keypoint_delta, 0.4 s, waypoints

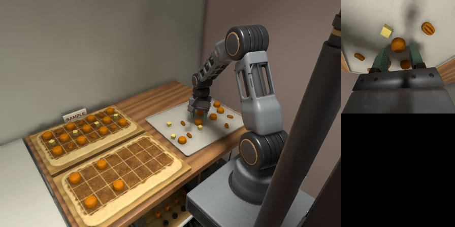R 143 620 905, 1 100 0, -95 1 33, 50. Base. Camera 670, 1 56 83, 100 -1 0

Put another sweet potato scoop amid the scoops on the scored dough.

R500529500482499506518499494 B500500500
